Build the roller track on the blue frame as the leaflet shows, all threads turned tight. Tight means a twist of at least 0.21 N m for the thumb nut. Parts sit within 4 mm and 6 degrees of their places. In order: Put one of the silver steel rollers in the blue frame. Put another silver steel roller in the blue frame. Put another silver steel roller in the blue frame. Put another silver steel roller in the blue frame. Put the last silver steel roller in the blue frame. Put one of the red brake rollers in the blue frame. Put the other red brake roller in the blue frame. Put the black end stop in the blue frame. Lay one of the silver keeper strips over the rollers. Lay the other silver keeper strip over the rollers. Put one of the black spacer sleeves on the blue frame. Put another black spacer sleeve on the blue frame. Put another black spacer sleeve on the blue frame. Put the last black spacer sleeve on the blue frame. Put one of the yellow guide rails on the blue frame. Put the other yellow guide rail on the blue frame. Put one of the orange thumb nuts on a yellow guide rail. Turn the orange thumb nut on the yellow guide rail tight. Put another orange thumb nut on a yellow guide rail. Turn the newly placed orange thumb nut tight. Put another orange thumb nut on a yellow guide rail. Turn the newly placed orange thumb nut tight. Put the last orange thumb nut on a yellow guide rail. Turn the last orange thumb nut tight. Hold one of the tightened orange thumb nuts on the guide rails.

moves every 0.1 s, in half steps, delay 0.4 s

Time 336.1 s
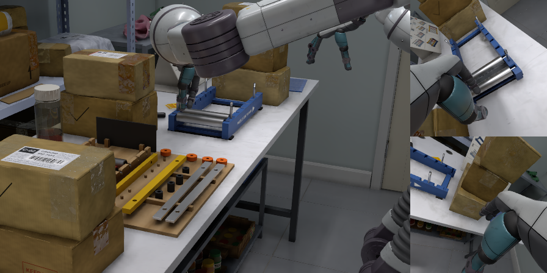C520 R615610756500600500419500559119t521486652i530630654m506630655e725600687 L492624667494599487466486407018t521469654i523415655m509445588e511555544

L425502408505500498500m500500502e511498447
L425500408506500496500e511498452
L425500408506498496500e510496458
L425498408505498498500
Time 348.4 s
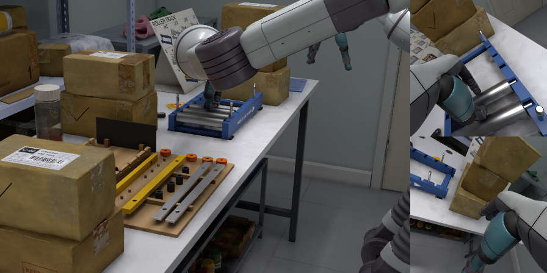C520 R615610756500600500419500559119t521486652i530630654m506630655e725600687 L514638703500600500466500406017t521468652i523418655m509444579e518568569

L490408484t500498500i500499500m500501506e475452478
L476410463t499496500i500498500m500502509e475454460
L460436437m500502509e481466441
L444466416m499500507
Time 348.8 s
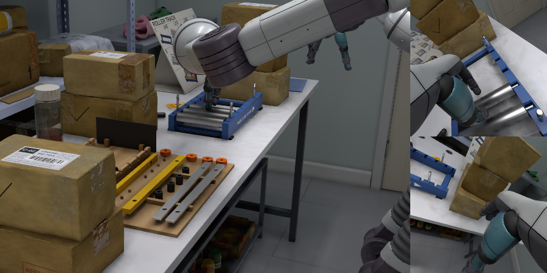C520 R615610756500600500419500559119t521486652i530630654m506630655e725600687 L514630703500600500467500406021t522472653i523418655m509444579e517566568

L439492404m499499505
L437502403m500500503
L436504405m500500502e501494422
L437508403e502490425
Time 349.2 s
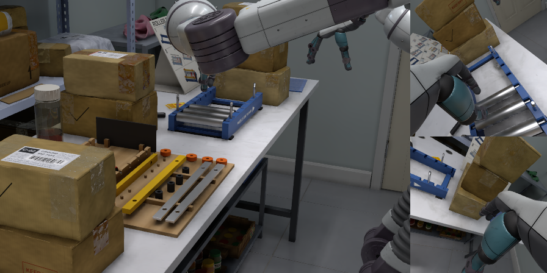C520 R615610757500600500419500559119t521486652i530630654m506630655e725600687 L508615694499600500467500406018t522469653i523416655m509446588e512557560

L437506403m500500501e505492428
L437506403e509494433
L437506403e510494436
L436506405e510492440
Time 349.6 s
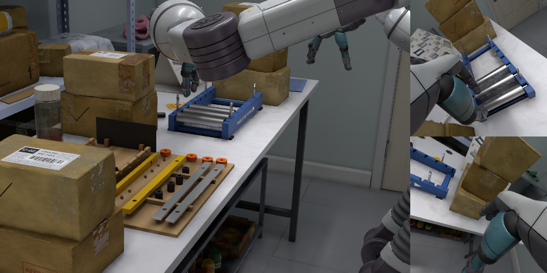C520 R615610756500600500419500559119t521486652i530630654m506630655e725600687 L493615672500600500466500406018t522469653i523415655m509446592e512556540

L436508405e511492443
L436506405e511492447
L437506403e512492450
L439506404e514492455
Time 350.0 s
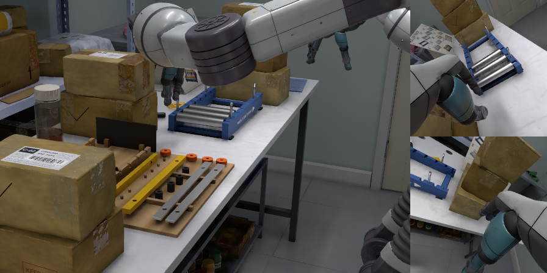C520 R615610756500600500419500559119t521486652i530630654m506630655e725600687 L480616652500600500467500406018t522469653i523415655m509446592e514555526

L437506403e512492459
L437506403e511490465
L439508404e509492469
L436504405e507490472
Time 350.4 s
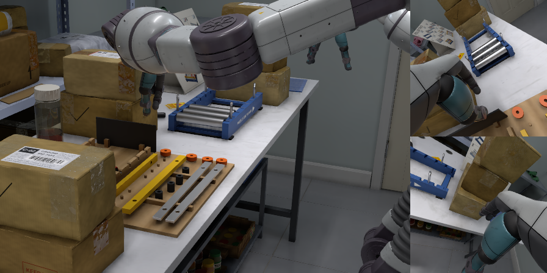C520 R615610756500600500419500559119t521486652i530630654m506630655e725600687 L467618632500600500466500406018t522469653i523415655m509446593e516553516

L439508404e506492479
L437506403e505492482
L434504404e501488489
L438510406e500492496
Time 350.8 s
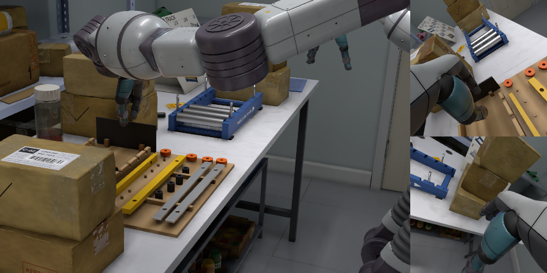C520 R615610756500600500419500559119t521486652i530630654m506630655e725600687 L456618615500600501466500406018t521469653i523415655m509446593e518552510

L439514408e496494503
L443524413e496498512
L455540430e497506519
L472546459e497512523
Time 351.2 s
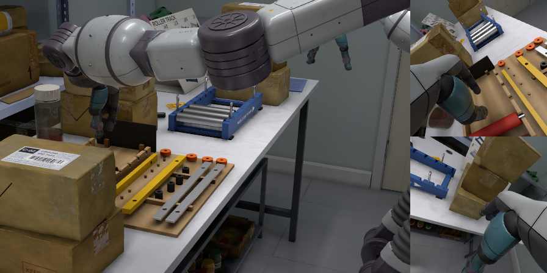C520 R615610756500600500419500559119t521486652i530630654m506630655e725600687 L443620595500600500466501406018t521469653i523415655m509446593e519550507

L488542483e499514515
L497522496e502504505
Le502500501
hold
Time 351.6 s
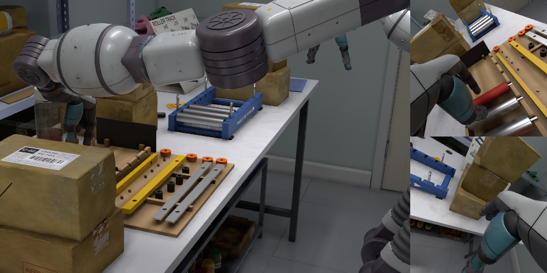C520 R615610756500600500419500559119t521486652i530630654m506630655e725600687 L432626579500600501467501406018t521469653i523415655m509446593e518550509

hold
L500502500
hold
L500504500t500499500i500501500
